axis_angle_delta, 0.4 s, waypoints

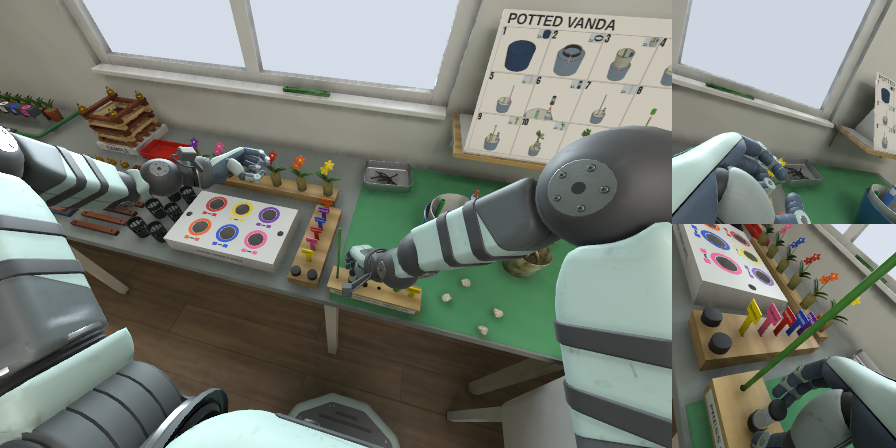R 436 57 868, -8 13 -99, 87 50 -1, 34, tips 12 16 105, 20 63 105, 5 63 105, -8 34 55. L 533 280 1059, 11 -94 -32, -99 -11 -1, 8, tips 14 -25 90, 15 -54 92, 5 -37 62, -8 -34 56. Base. Head 15 51. Camera 127 22 1446, 60 16 -78, 25 -97 0

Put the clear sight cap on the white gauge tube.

right position: -0.1 0.2 -1.4; rotation: 0.05 -0.28 -0.96 0.5; gripper: 3.4; thumb: 0.0 0.0 0.0; index: 0.0 -0.1 0.0; middle: 0.0 0.0 0.0; ring: 0.0 0.1 0.0
left position: 0.0 0.0 0.0; rotation: -0.68 0.18 0.71 0.3; gripper: 0.8; thumb: 0.0 0.1 0.0; index: 0.0 0.0 0.0; middle: 0.0 0.0 0.0; ring: 0.0 0.0 -0.1
base: 0.0 0.0 0.0
head: -0.5 0.0
